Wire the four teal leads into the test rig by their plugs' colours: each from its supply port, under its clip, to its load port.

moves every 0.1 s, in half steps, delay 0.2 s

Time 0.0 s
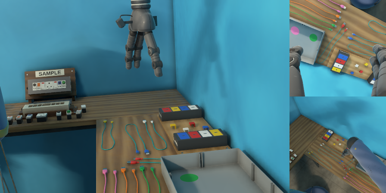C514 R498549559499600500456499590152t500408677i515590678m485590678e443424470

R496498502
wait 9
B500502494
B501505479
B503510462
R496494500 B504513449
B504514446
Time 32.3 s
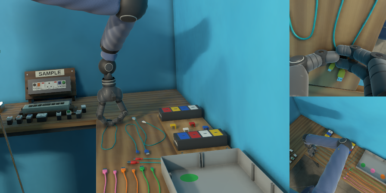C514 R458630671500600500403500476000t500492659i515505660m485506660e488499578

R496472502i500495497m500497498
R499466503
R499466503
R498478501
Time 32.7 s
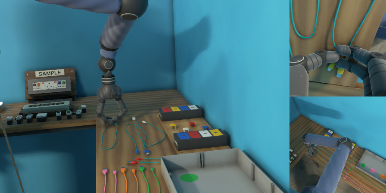C514 R458627671500600500403500476000t500492659i515505661m485505660e489497577

hold
hold
hold
R498478501t500507495i500493496m500495497
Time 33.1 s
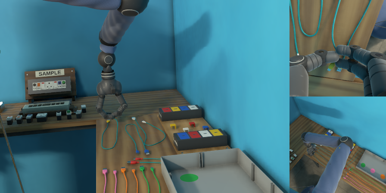C514 R458622671500600500403500476000t500492659i515505661m485505660e490494577

R501454497502504499500t500508495i500492496m500494497e510468488
R512432487510524502500t500508494
R524422477520544503500
R537426463526556507500t500509494
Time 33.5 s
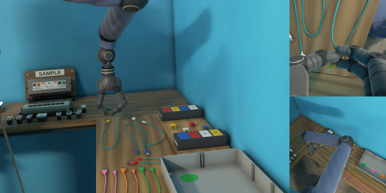C514 R458616671500600501402501479000t500492659i515505660m485505660e491491576

R546436454527560509500
R555446449529560512500
R559454448528558515500
R563462443528558519500e486522332
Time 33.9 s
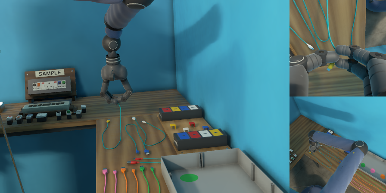C514 R467601663500598519402496519000t500492659i515504661m485505660e495488550

R564470440527558522500
R566482439528556524500
R567490438529554526500
R567496438528552528500
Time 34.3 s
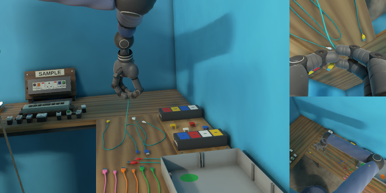C514 R481594651498592538420476555000t500492659i515504661m485505660e493492517

R567498438527552531500e444536374
R567500438526550534500
R567500438527548536500
R568502440526546538500
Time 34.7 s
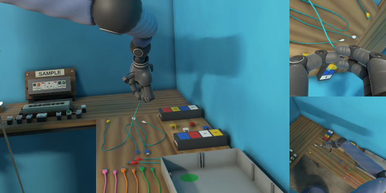C514 R496593639497583556454449573000t500492659i515504661m485505660e483500488

R568502440527546540500
R568502440526544543500
R567502438527540544500e451528444
R566500439528538546500
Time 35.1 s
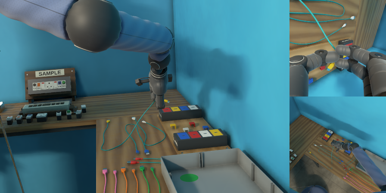C514 R511593626497570572497428570000t500492659i515504661m485505660e471507469

R566500439527536549500
R566500441526532550500
R567498443526530550500
R569498442526528554500
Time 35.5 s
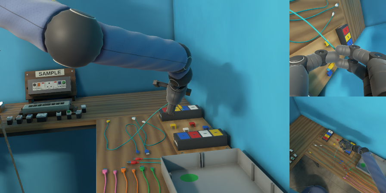C514 R526593613496553585540424550000t500492659i515504661m485505660e462513459

R567496443526526554500m500494496
R564494445525522553500e490536512
R557496448524518551500e496532518
R544494464518514540500
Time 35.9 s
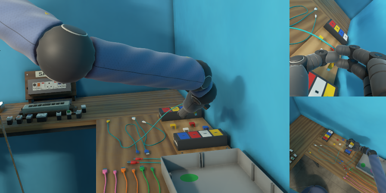C514 R541592601495535593576440526000t500492659i515504661m485505660e457521458

R528496479511508526500
R512496492505504511500
hold
hold
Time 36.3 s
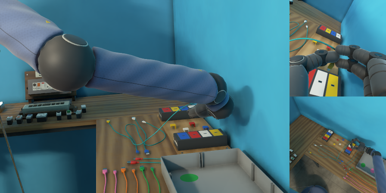C514 R550592593495523597591460514000t500492659i515504661m485505660e456526461

hold
R498498501
hold
hold
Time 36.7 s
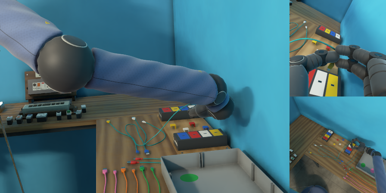C514 R550592593496523597591460513000t500492659i515504661m485505660e456527461

hold
R493518490512502494500
R488540481525502487500
R486552478525502487500
R493542486519502488500
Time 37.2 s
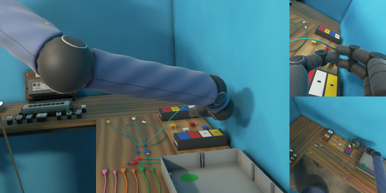C514 R550592593496522597590459513000t500492659i515504661m485505660e455528461

R495534494512502492500
R496526500
R496512502
R498504501
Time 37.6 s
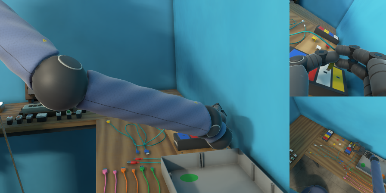C514 R548603589499506600586450504000t500492659i515504661m485505660e451538464

hold
R496498502
hold
hold
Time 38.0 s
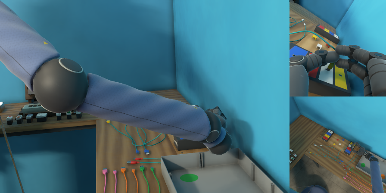C514 R548605589499505600586449504000t500492659i515504661m485505660e451539465

R498496501
hold
hold
R496494502
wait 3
R498500501
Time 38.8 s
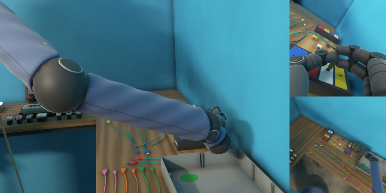C514 R548604589499505600586449504000t500492659i515504661m485505660e451539465

hold
hold
R496498502
hold
hold
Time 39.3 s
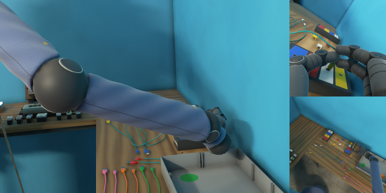C514 R548605589499505600586449504000t500492659i515504661m485505660e451539465

hold
R498498501
hold
R496498502
R496498502
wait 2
R498498501
R498500501
hold
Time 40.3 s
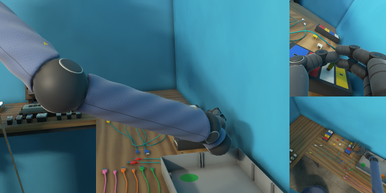C514 R548605589499505600586449504000t500492659i515504661m485505660e451539465

hold
hold
R496498502
R496500502
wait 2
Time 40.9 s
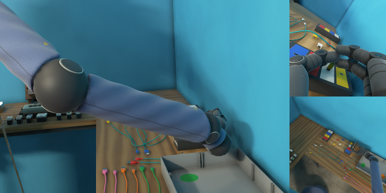C514 R548606589499505600586449504000t500492659i515504661m485505660e451540466

hold
R498498501
R498500501
hold
Rt500508495m500494497
